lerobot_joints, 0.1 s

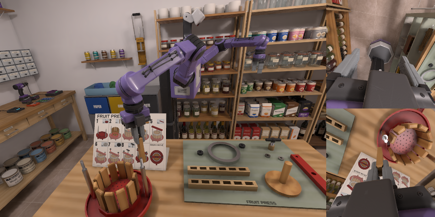R joints 149 40 -105 83 67 -84 -60, 16 -741 292, 0 1 -100, -59 -80 -1, 13. L joints 130 38 60 85 -24 -110 86, 544 215 368, 0 0 -100, 22 -98 0, 94. Torso joints 837. Base. Camera 291 -1161 625, -34 85 -40, 94 34 -7
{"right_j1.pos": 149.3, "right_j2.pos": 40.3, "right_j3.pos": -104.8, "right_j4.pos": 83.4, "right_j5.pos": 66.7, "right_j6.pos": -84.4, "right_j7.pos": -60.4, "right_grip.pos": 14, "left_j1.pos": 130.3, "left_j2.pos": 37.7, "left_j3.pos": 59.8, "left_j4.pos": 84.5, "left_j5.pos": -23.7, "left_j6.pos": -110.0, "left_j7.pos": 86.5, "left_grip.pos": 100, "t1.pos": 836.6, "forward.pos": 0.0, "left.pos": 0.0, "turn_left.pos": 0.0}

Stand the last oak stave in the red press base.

{"right_j1.pos": 152.5, "right_j2.pos": 46.2, "right_j3.pos": -109.3, "right_j4.pos": 76.1, "right_j5.pos": 67.9, "right_j6.pos": -86.9, "right_j7.pos": -56.7, "right_grip.pos": 0, "left_j1.pos": 130.2, "left_j2.pos": 37.7, "left_j3.pos": 59.8, "left_j4.pos": 84.3, "left_j5.pos": -23.7, "left_j6.pos": -110.0, "left_j7.pos": 86.4, "left_grip.pos": 100, "t1.pos": 836.3, "forward.pos": 0.0, "left.pos": 0.0, "turn_left.pos": 0.0}
